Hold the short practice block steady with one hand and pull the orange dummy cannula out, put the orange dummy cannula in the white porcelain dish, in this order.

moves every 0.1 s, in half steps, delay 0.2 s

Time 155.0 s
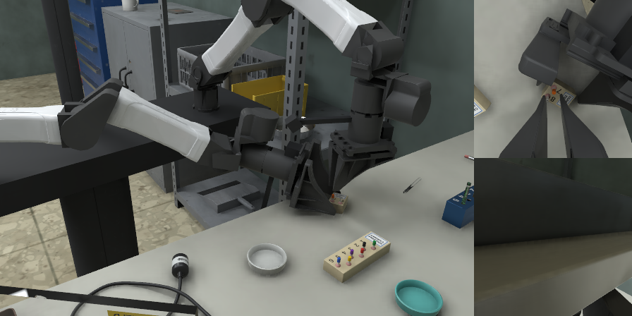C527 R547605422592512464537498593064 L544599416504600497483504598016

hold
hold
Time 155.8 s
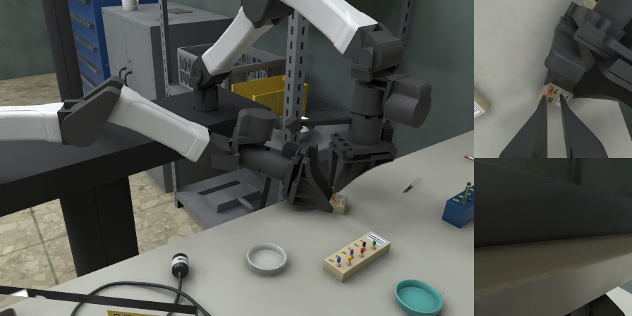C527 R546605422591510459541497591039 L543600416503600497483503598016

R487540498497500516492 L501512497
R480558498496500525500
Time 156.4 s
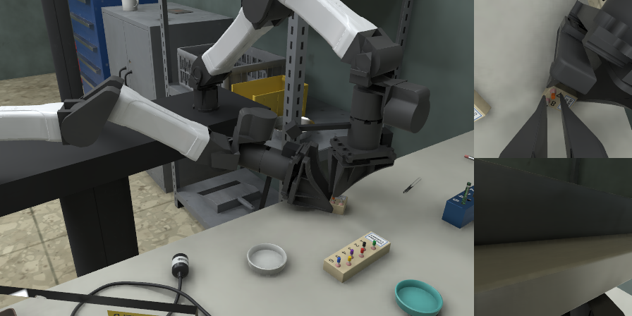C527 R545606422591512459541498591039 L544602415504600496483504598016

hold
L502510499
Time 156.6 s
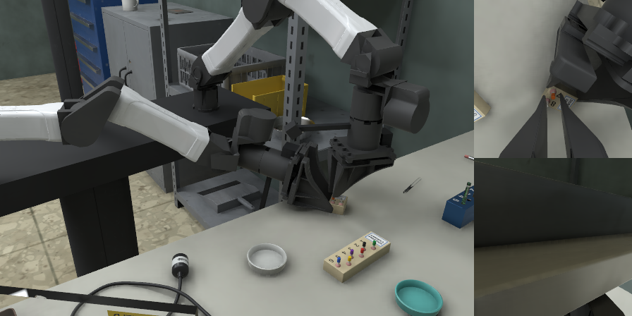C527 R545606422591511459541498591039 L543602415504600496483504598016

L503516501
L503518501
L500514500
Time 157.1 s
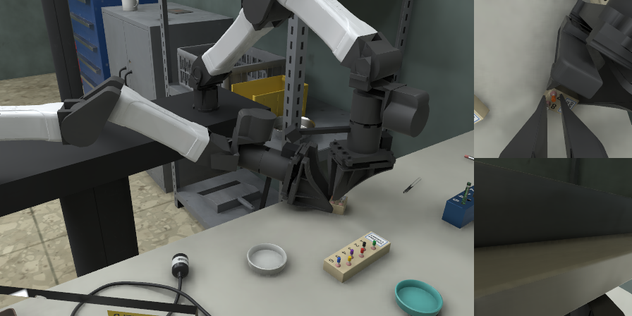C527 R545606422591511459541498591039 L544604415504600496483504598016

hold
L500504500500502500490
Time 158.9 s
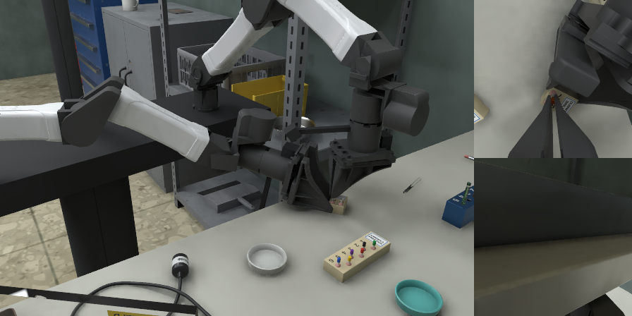C527 R545606422591512459541498591039 L544602415504600496483504599004

R497506499499500504500 L500484500
R497506499
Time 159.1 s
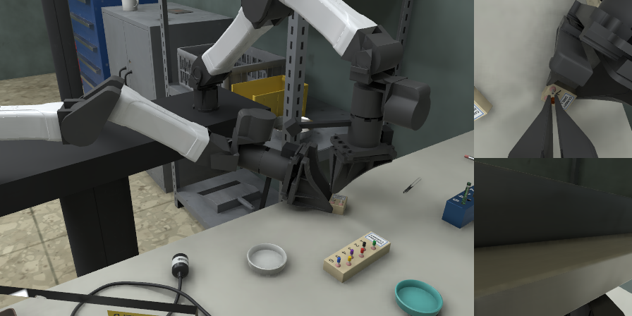C527 R545605422591511459541497591039 L544600415504600496483504599004

R498506501499500504500 L500494500
hold
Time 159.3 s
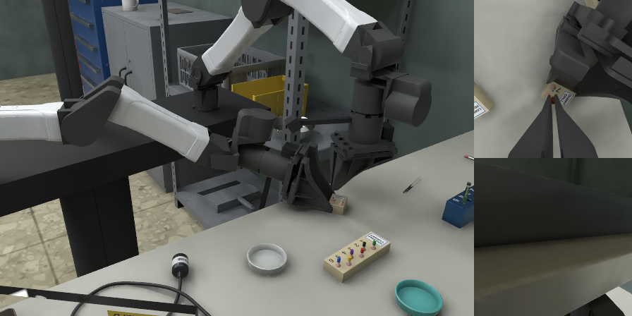C527 R545605422591511459541497591039 L544599415504600496483504598004

hold
R500500500500500500525 L503494490499504496500
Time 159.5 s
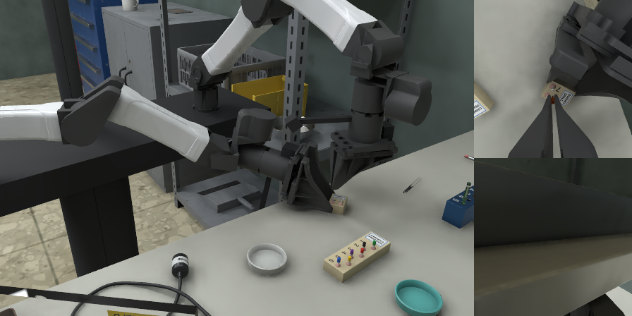C527 R545605422591511459541498591039 L544598415504600496483504599004

R500494500 L503494478500512494500
R501494502499500498500 L496496459499522490500
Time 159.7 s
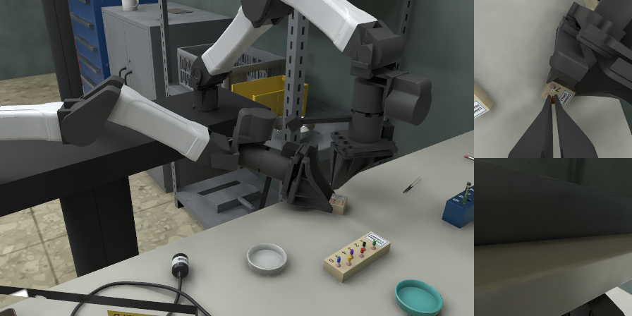C527 R545605422591511459542498591043 L544598415504600496484504599004

L485500440499532485500
R495492504 L476498432498536482500
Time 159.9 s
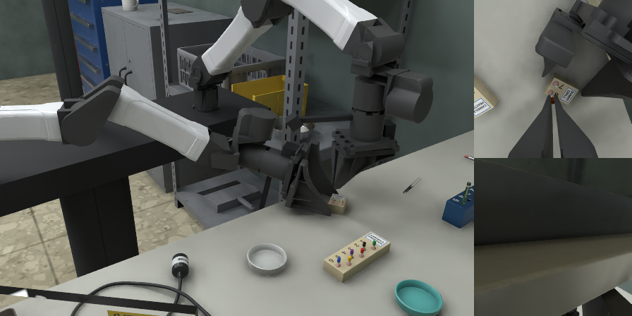C527 R545605422591511459541498591064 L544598412507600495488505599004

R484488508 L469498430497538480500
R465478516 L460498435497540480500
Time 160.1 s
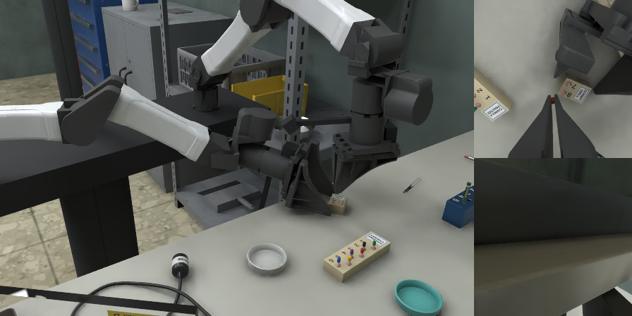C527 R545605422591511459541498591064 L543597406511599493499507600004

R453470523 L453500438497540480500
R450468522 L448502442497540480500
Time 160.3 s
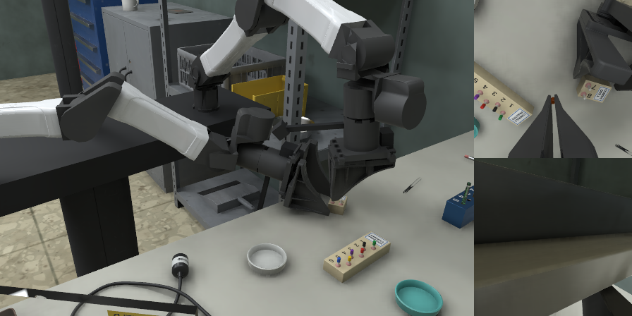C527 R544604423591511459541498591064 L540597401515598491508507599004

R460474518 L445506445497538480500
R471480514 L440508449496538478500
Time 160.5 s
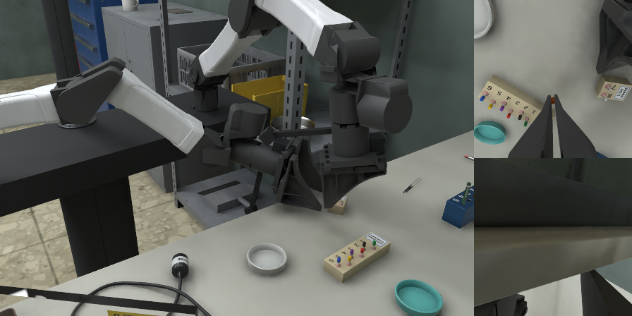C527 R538602425591511459541498591064 L535597394521597487525507597004

R482486509 L438506452495538479500
R489490506 L437506454495540479500
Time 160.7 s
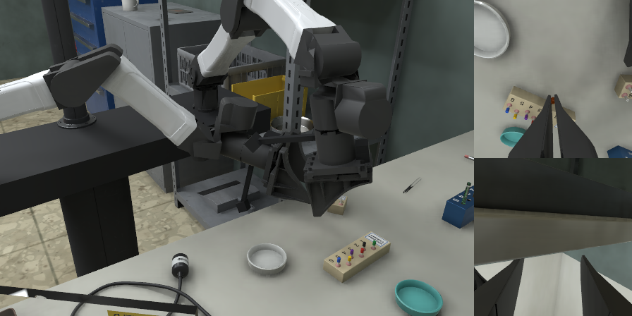C527 R535600427591511459541498591064 L531597390524596484534507594004

L436508457495540480500
R500492500 L443510465496534482500
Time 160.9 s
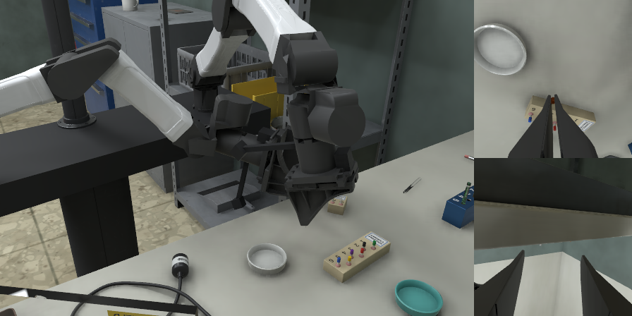C527 R533600428591511459541498591064 L523599385529593479549505587004

L453510474497526484500
L467508484496518489500
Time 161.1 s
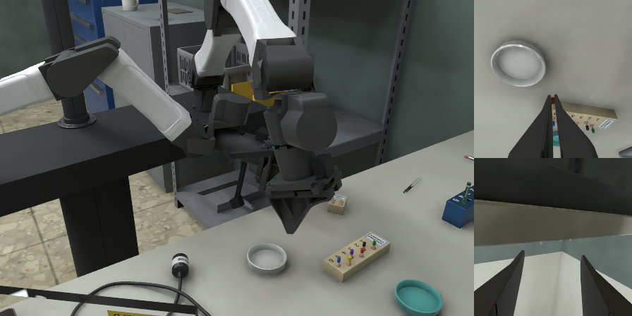C527 R533600428591511459541499591064 L517600381532591474560502580004

L480504490497512492500
hold
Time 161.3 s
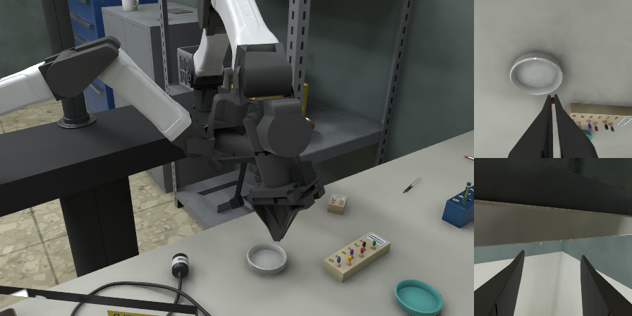C527 R533600428591511459541499591064 L513601379534589470566500576004

L497498497
L499496498499502498500
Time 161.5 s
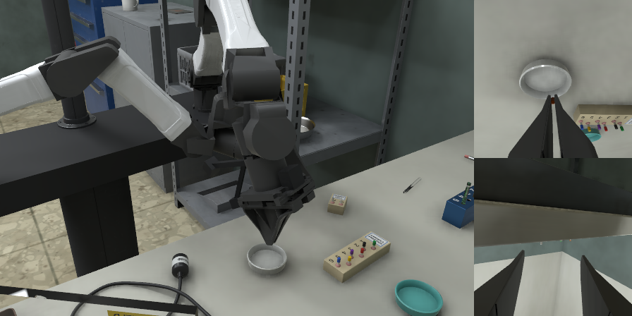C527 R533600428591511459541499591064 L511602378534589469568500574004

hold
L504498499
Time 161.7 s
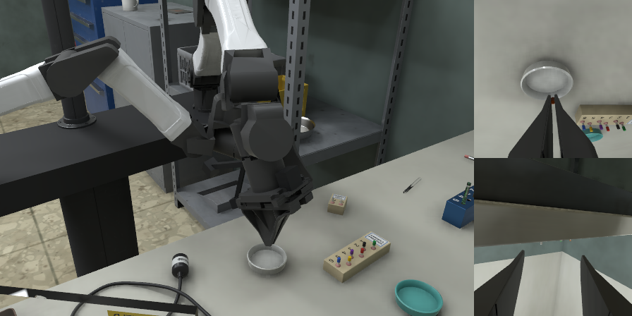C527 R533600428591511459541499591064 L511602378534589469568499573004

L501504496
L495512493497500499500
L496522495498500501500
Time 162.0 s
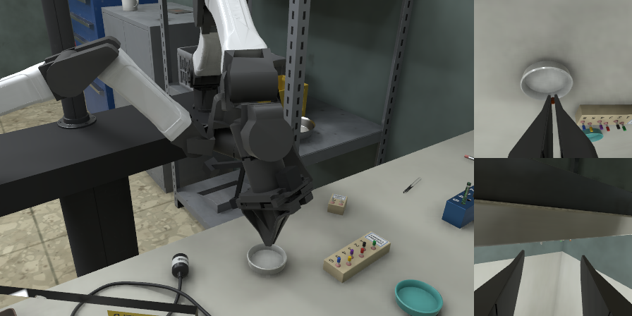C527 R533600428591511459541499591064 L510602378534589469569499573004

L495528498498500501500
L495526498
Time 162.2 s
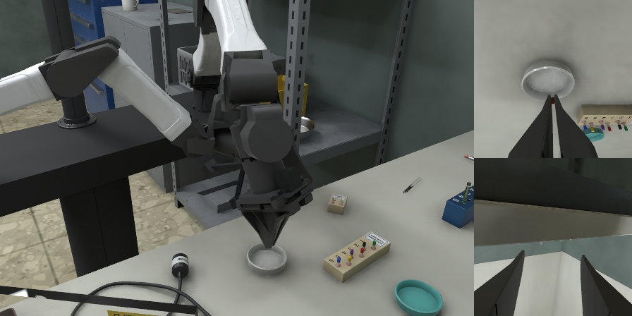C527 R533600428591511459541499591064 L510603377534588468569500573004

L497520497499500503500
L499512498
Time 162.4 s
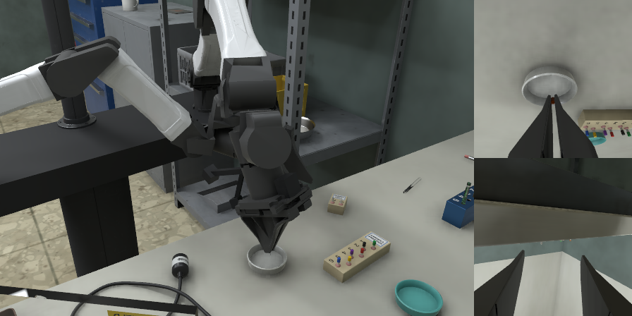C527 R533600428591511459541499591064 L510606377534588468569500573004

hold
hold
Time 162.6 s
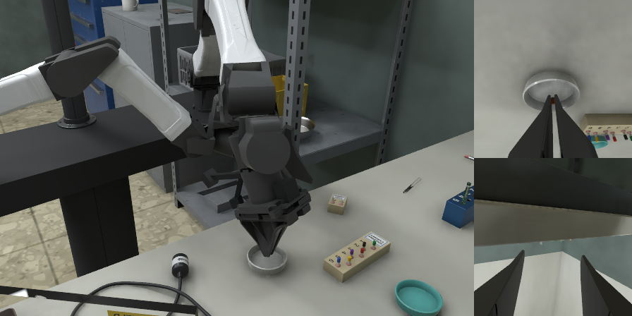C527 R533600428591511459541499591064 L510607377533588467569501572004

hold
L497504499500500500518
hold
L500502500
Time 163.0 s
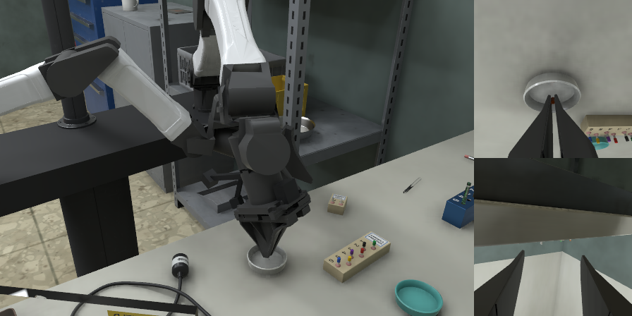C527 R533600428591511459541499591064 L510607377533588467569501572004

hold
hold
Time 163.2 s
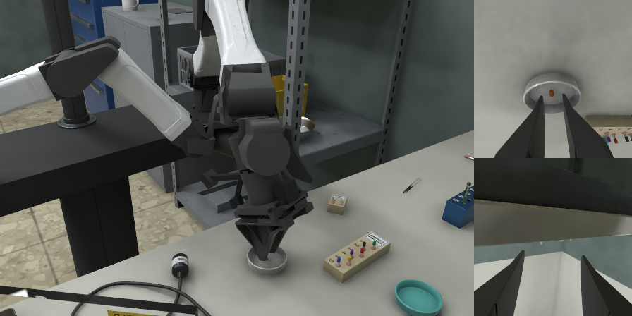C527 R533600428591511459541499591064 L510607377533589467569501572022

hold
hold
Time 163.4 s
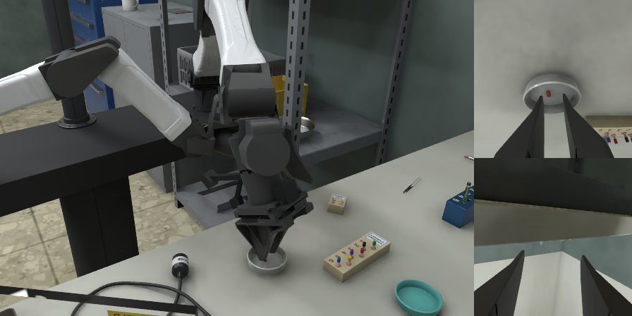C527 R533600428591511459541499591064 L510607377533589467569501572022

hold
L495456504
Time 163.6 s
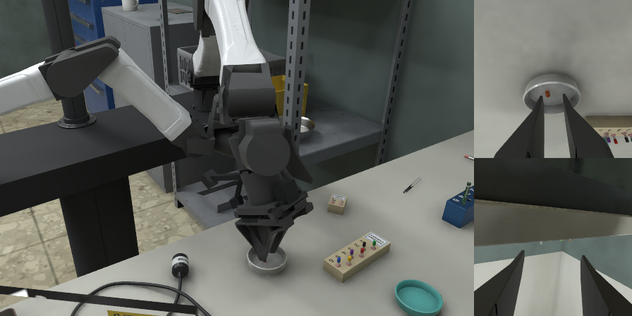C527 R533600428591511459541499591064 L510607377533589467569501572022

L489412512
L479382524498500501500
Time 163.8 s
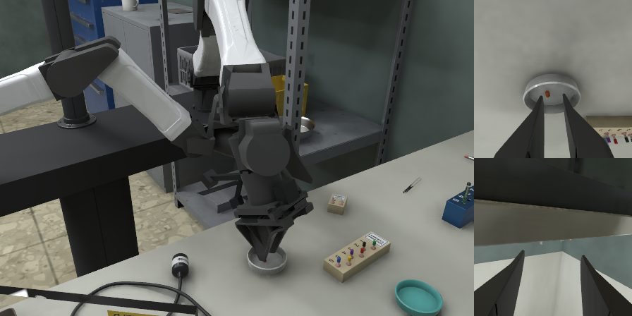C527 R533600428591511459541499591064 L510607377533589467569501572022

L471388533
L478426527
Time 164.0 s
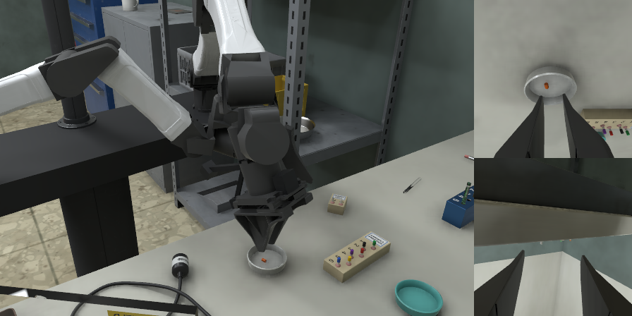C527 R533600428591511459541499591064 L508597379533589467569501572022

L490466514
hold
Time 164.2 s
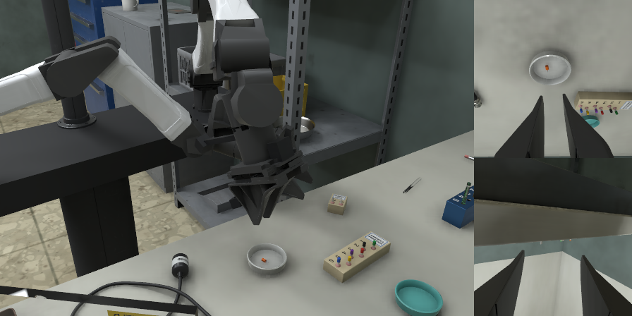C527 R533600428591511459541499591064 L505587382533588467569502572022

hold
L501496502
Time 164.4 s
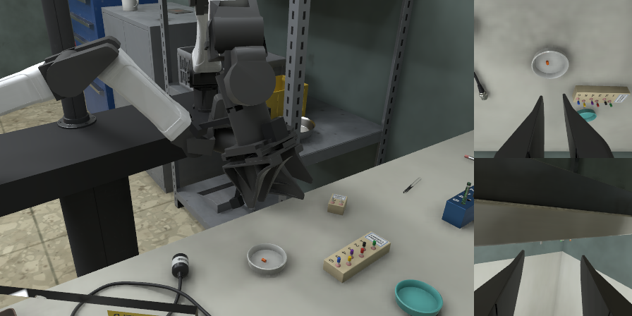C527 R533600428591511459541499591064 L505586382532589467569502572022

hold
hold
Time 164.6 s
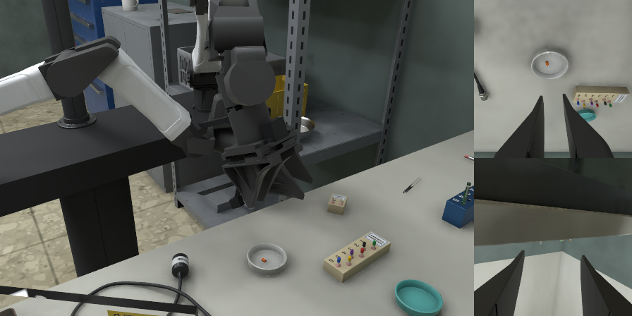C527 R533600428591511459541499591064 L505586382532589467569502572022

hold
hold
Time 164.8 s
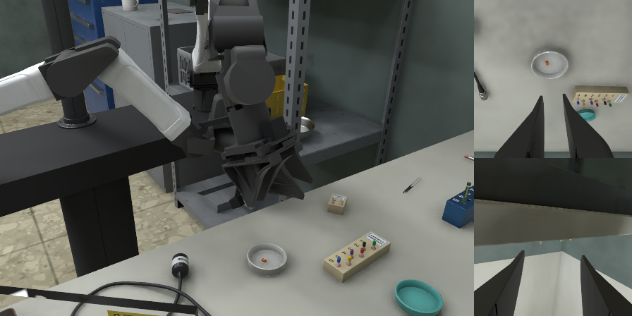C527 R533600428591511459541498591064 L505585382532589467569502572022

hold
hold
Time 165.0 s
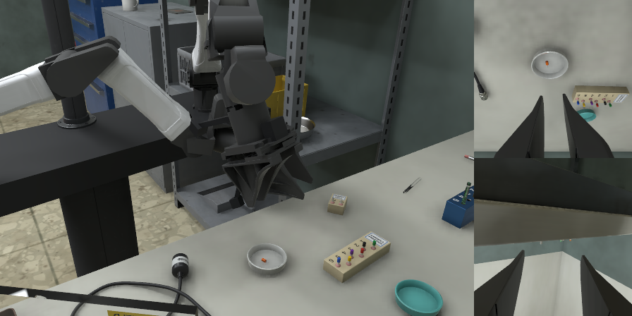C527 R533600428591511459541498591064 L505585382532589467569502572022

hold
hold
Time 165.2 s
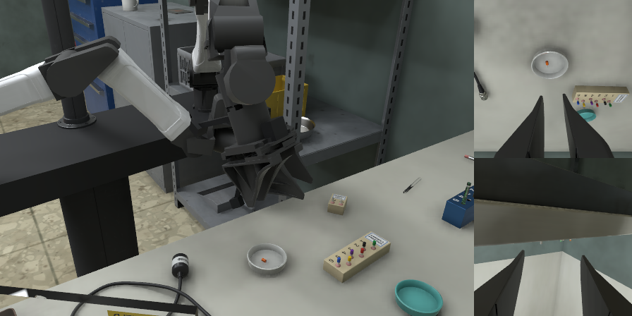C527 R533600428591511459541498591064 L505585382532589467569502572022

done
